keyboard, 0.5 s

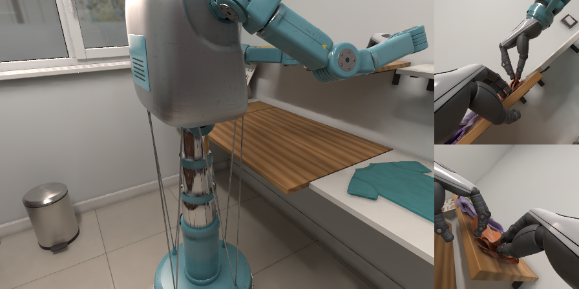R 561 137 1056, 3 74 67, 3 -67 74, 0, tips 15 39 126, 22 51 126, 4 51 126. L 488 174 1079, 74 66 12, -66 75 -11, 37, tips 15 -21 125, 21 -73 125, 4 -73 126. Base. Camera 1328, -1 41 91, 100 2 0

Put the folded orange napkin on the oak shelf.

R> a7 r3 s6 L> x2
